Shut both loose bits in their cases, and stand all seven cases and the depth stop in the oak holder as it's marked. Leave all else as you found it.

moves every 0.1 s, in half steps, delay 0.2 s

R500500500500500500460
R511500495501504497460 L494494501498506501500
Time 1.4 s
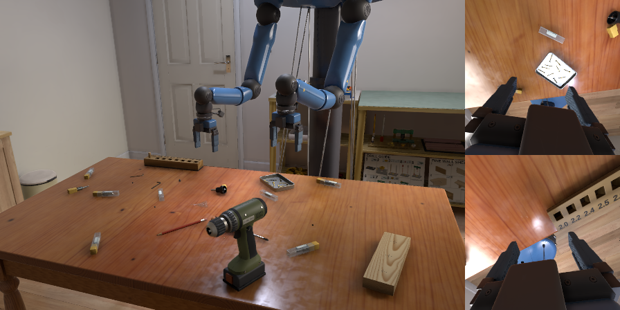C519 R466629648500600500423500564094e518576710 L545611589500600500423500564094e599576643

R529502489501510494460 L484484505494514506500
R557504478500520488500 L472470508490524511500
R590506467502532480460 L460458511488534515500
R614506457503540475463 L461458510488532515500
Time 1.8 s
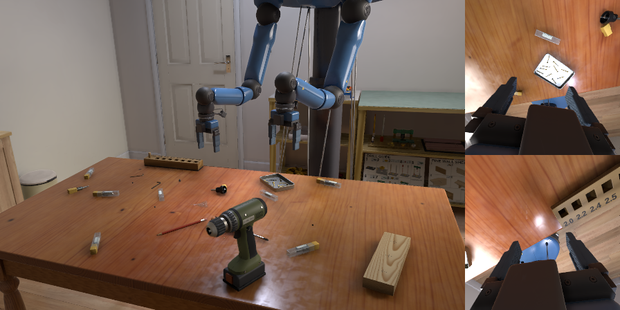C519 R473630646505600500429503570071e519576709 L542608589496600496430500571094e598576644

R626508452502546473500 L472470508490524511500
R629508450502548473500 L486486504494514506500
R628508448502546473500 L494494501
R628508448501546471500
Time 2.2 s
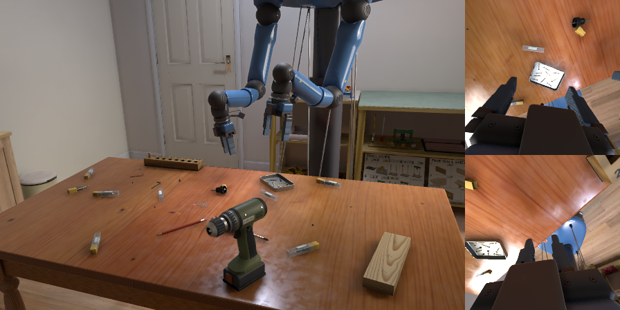C519 R500632636523597498457513589034e524577708 L535601591486599490445500583094e597577645

R629508445501548471500 L500500500
R627506446503548470500
R627506446503548470500
R626506445501548471500
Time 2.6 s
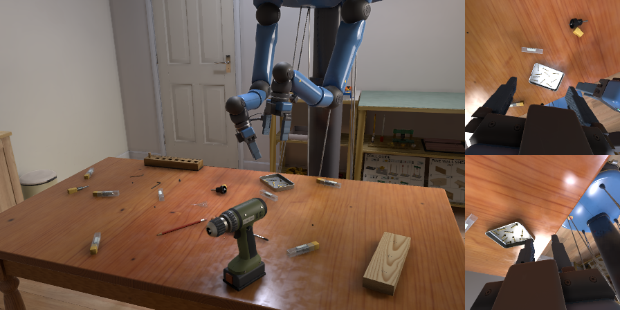C519 R528634625541591488494515599034e530578707 L535601591486599490445500583094e597577645

R626506445501548471500
R626504445501546471500
R625504443501546471500
R615504447500546474500
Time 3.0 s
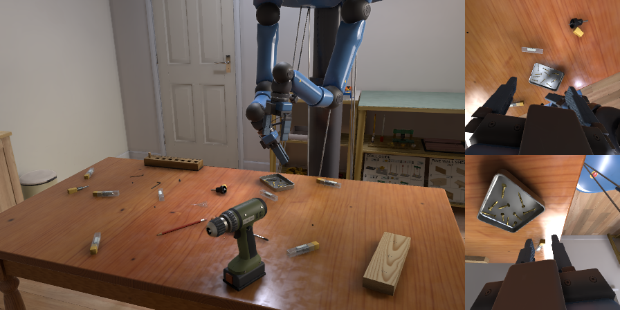C519 R556635613552581474532510594034e537579707 L535601591486599490445500583094e597577645

R601504453500540477500
R578504466500530481500
R549500476500520488500
R525498487499512494500
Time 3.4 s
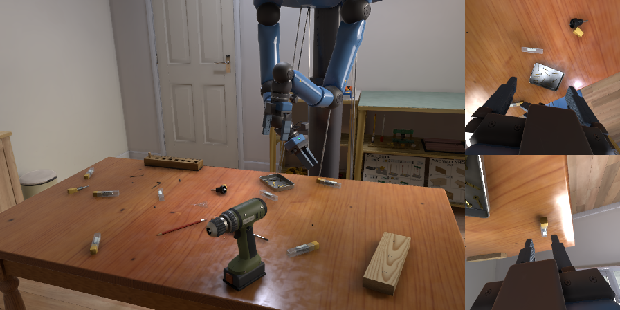C519 R578636603556572459558501581034e542578706 L535601591486599490445500583094e597577645

hold
R502500499
hold
hold
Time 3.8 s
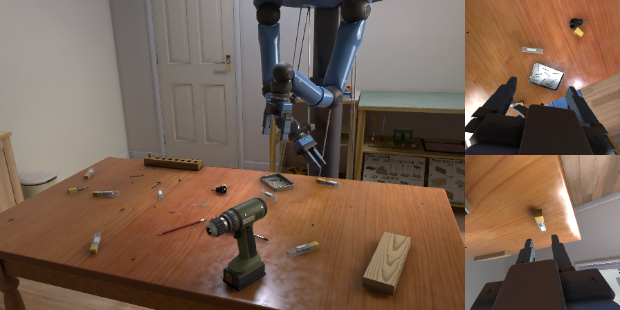C519 R581636602555571456563500578034e543578706 L535601591486599490445500583094e597577645

R499504498
R499514498
R502526499
R502538499500502500500
R502542499
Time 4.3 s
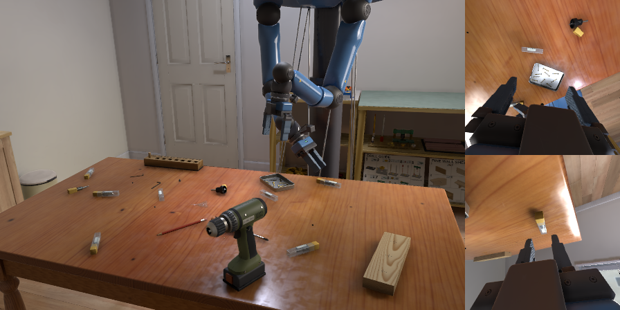C519 R581640601555571456563500578034e544578704 L535601591486599490445500583094e597577645

R502536499
R500528500
R498522501
R498514501
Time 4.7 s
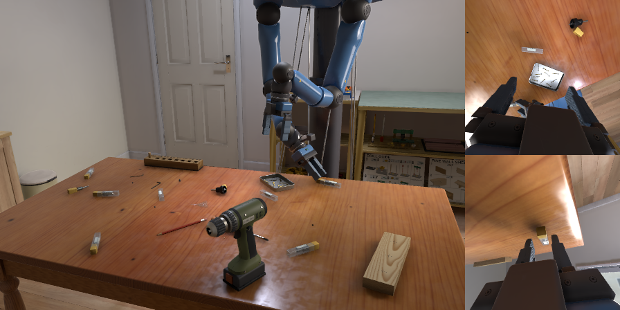C519 R582648601555571455563500578034e544576701 L535601591486599490445500583094e597577645

R500504500
hold
R501500502498500501478
R501500502
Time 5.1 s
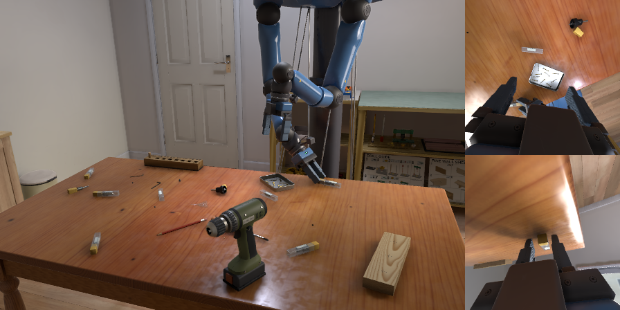C519 R581649601555571455563500578034e544576700 L535601591486599490445500583094e597577645

R500498500500500500500
hold
hold
R500500500
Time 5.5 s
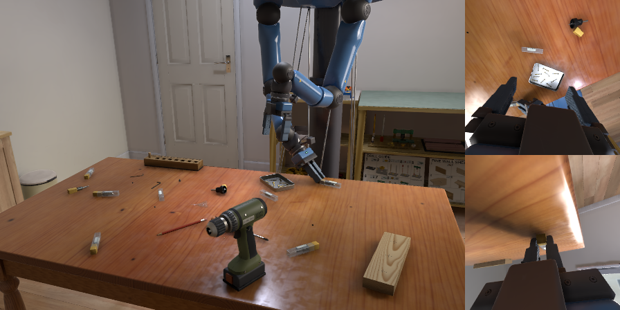C519 R581649601555571455563500578017e544576701 L535601591486599490445500583094e597577645

hold
hold
R500484500
R500466500
R497450502
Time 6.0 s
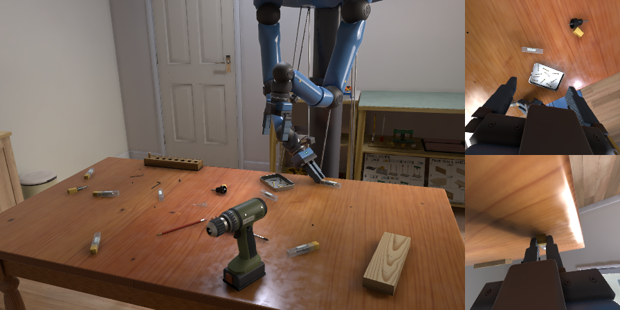C519 R581648601555571455563500578017e544576701 L535601591486599490445500583094e597577645

R485440507496504500500
R456436513485510498500
R426436525475516497500
R404436532469520496500
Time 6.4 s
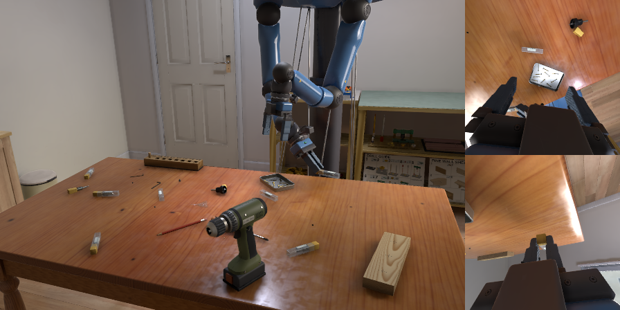C519 R577636602553568450566504575017e542580710 L535601591486599490445500583094e597577645

R394434534465522496500
R390436536465522496500
R392436535466522498500
R401442531468522499500
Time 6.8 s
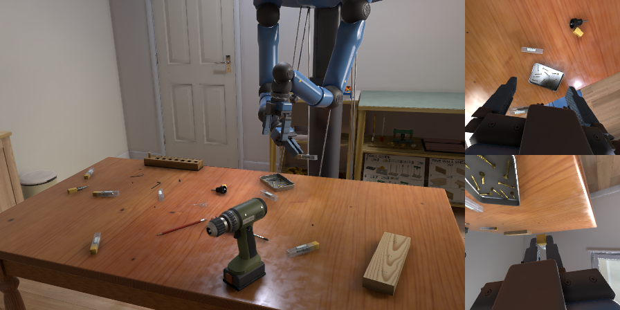C519 R554622610545551427577519561017e540584731 L535601591486599490445500583094e597577645

R415450527471520499500
R439466519478514499500
R462480512487508499500
R482490504
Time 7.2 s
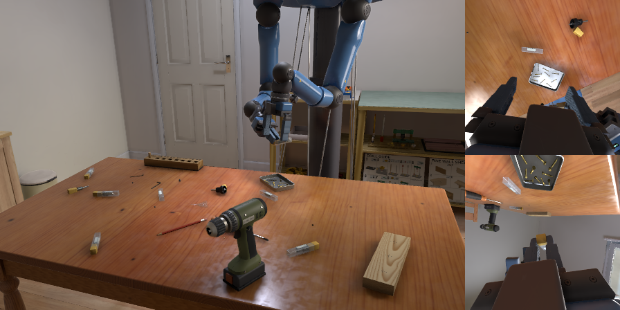C519 R536611616535535413584529545017e542584742 L535601591486599490445500583094e597577645

hold
hold
hold
hold
hold
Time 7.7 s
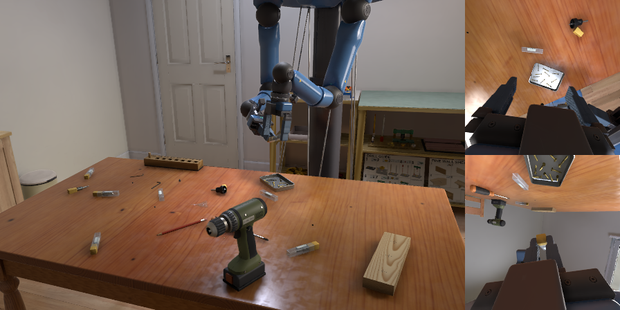C519 R534610616534533412585529543017e543584742 L535601591486599490445500583094e597577645

hold
B501500500
hold
B502500500
B503500500
hold
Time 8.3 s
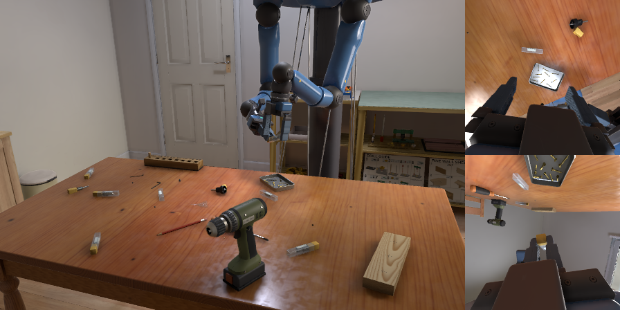C519 R534610616534533412585529543017e542584742 L535601591486599490445500583094e597577645

B503500500
B504500500
B504499500
B504499500
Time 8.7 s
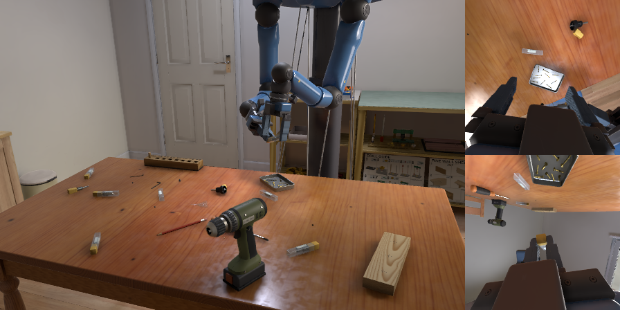C519 R533610615534533412585529543017e542584741 L534601590486599490445500583094e596577644

B504500500
B504500500
B504500500
B505500500
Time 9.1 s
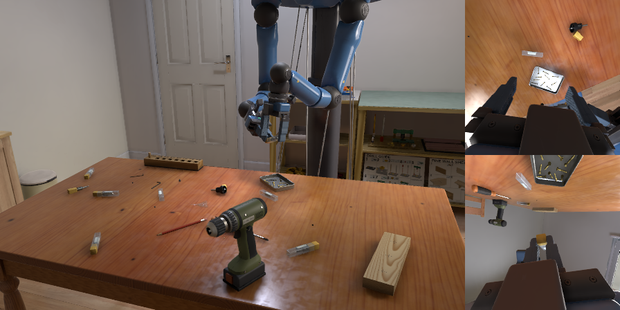C519 R531610613534533412585529543017e540584740 L532601588486599490445500583094e595577643

B506500500
B506499500
B505499500
B505500500
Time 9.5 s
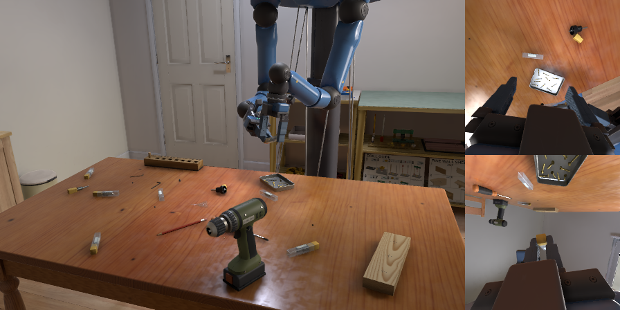C519 R530610612534533412585529543017e539584738 L531601586486599490445500583094e593577641

B505500500
B505500500
B505500500
B505500500
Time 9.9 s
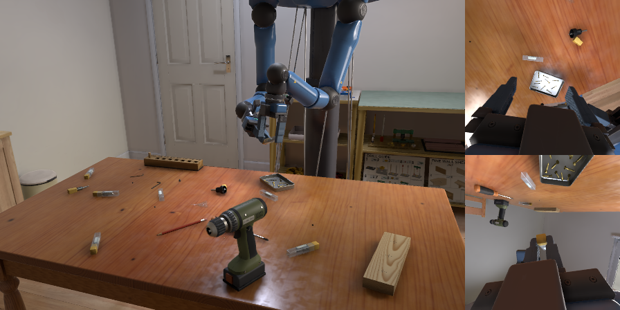C519 R528610610534533412585529543017e537584736 L529601585486599490445500583094e592577639

B505499500
B505499500
B505500500
B504500500
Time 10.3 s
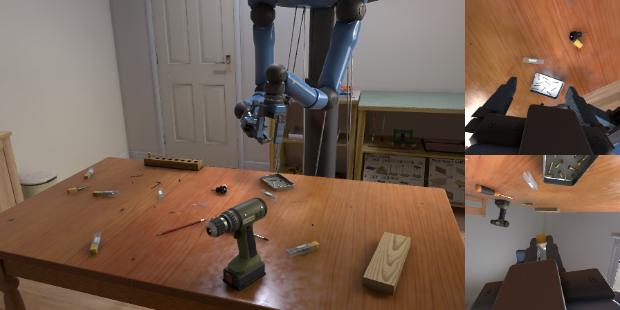C519 R527610608534533412585529543017e536584735 L528601583486599490445500583094e590577638

B504500500
B504500500
B504500500
B503500500
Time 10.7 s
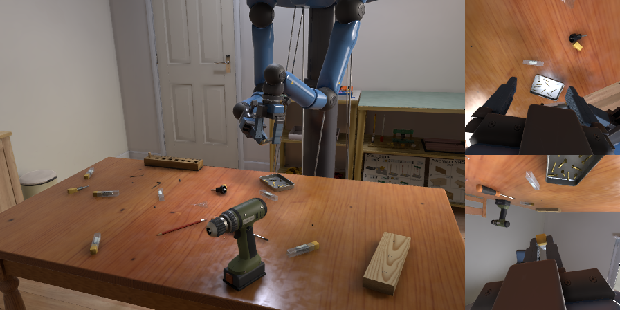C519 R526610607534533412585529543017e534584733 L527601582486599490445500583094e589577636

B503500500
hold
B502499500
hold
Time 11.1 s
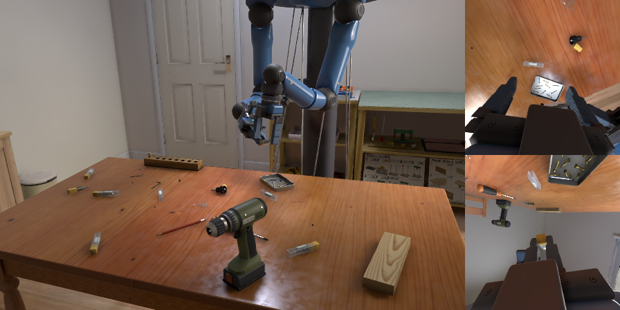C519 R525610606534533412585529543017e534584732 L526601581486599490445500583094e588577635

B501500500
hold
hold
hold
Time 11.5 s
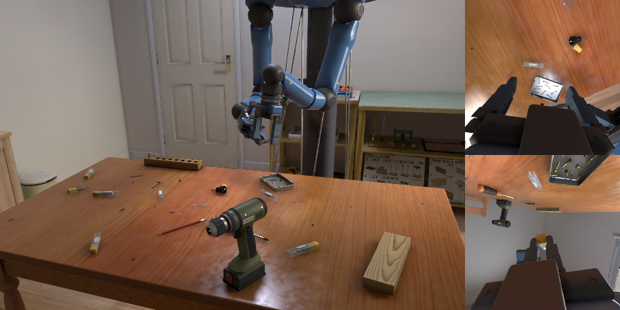C519 R524610606534533412585529543017e533584732 L525601581486599490445500583094e588577635

B501500500
hold
B502500500
B502500500
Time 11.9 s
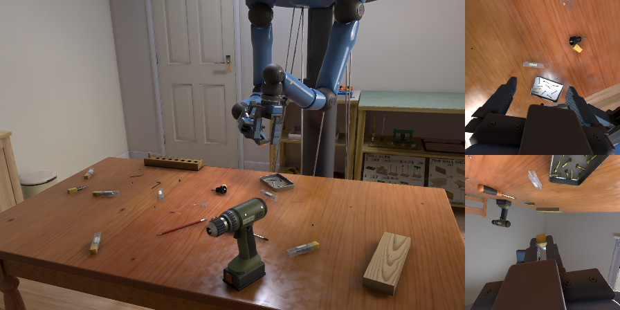C519 R524610606534533412585529543017e533584732 L525601581486599490445500583094e588577635

B503500500
B503500500
B503500500
B503499500
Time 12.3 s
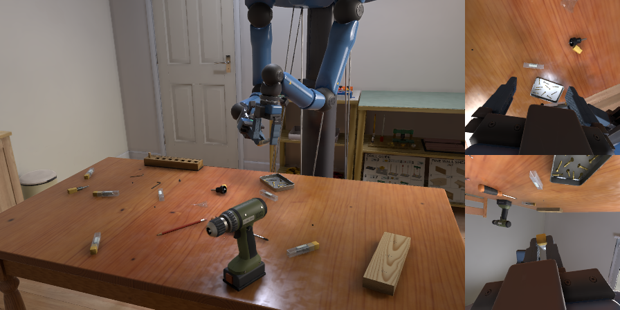C519 R523610605534533412585529543017e532584731 L525601580486599490445500583094e587577634

B504499500
B504500500
B505500500
B505500500
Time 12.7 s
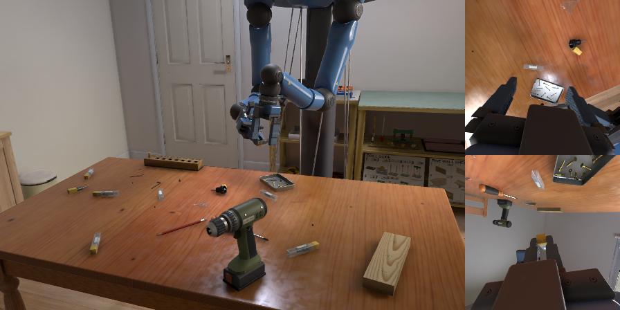C519 R522610604534533412585529543017e531584730 L523601579486599490445500583094e586577633

B505500500
B505500500
B505499500
B505499500
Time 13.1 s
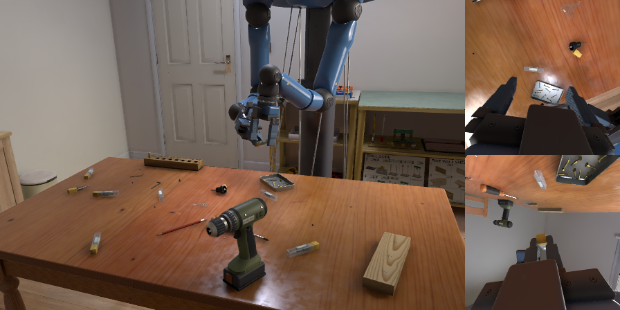C519 R521610602534533412585529543017e530584728 L522601577486599490445500583094e584577631

B505500500
B505500500
B505500500
B505500500
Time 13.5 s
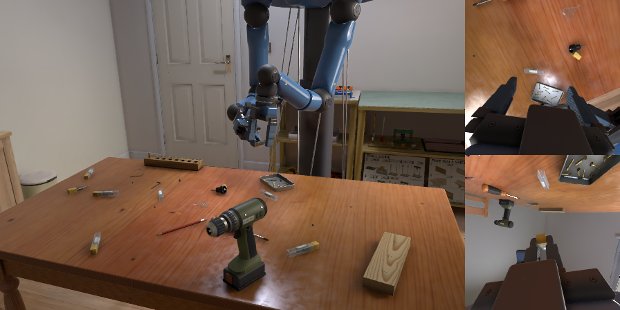C519 R519610600534533412585529543017e528584727 L520601575486599490445500583094e583577630

B506500500
B505499500
B505499500
B505500500
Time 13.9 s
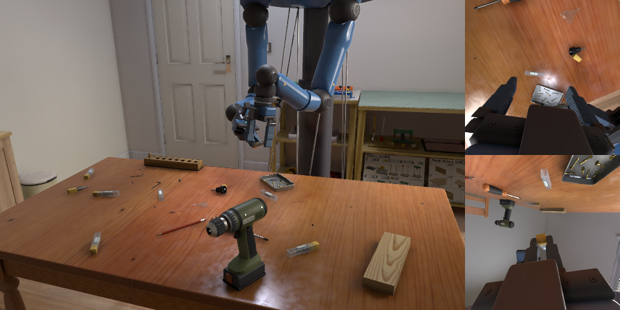C519 R518610598534533412585529543017e526584725 L519601573486599490445500583094e581577628

B505500500
B504500500
B503500500
B503500500
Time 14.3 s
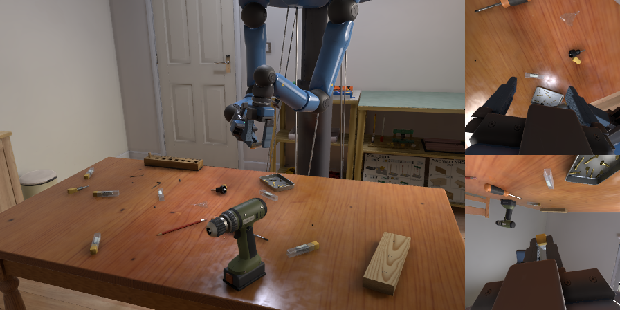C519 R516610597534533412585529543017e525584723 L517601572486599490445500583094e580577626

B503500500
B503500500
B503499500
hold
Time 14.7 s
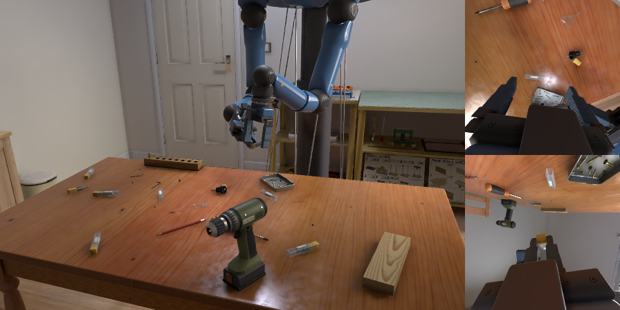C519 R515610596534533412585529543017e524584722 L517601571486599490445500583094e579577625

B502500500
hold
hold
hold
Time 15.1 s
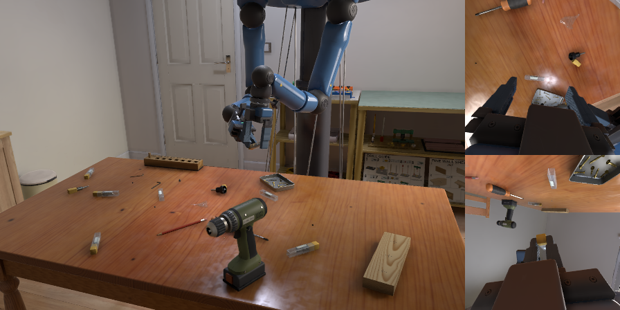C519 R515610595534533412585529543017e524584722 L516601570486599490445500583094e578577625

hold
B501500500
B503500500
B504500500
